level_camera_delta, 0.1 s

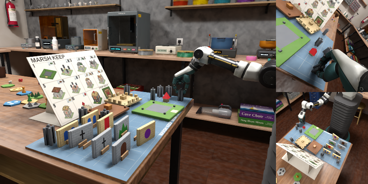R 227 294 1070, 0 100 0, -90 0 44, 21, tips 15 27 125, 24 63 125, 6 63 126, -10 40 66, -21 39 60. Base. Camera 357, 0 27 96, 100 0 0

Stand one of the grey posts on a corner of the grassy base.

R500500500500500500483t502524492i498489496m499490495r500500497l501500497
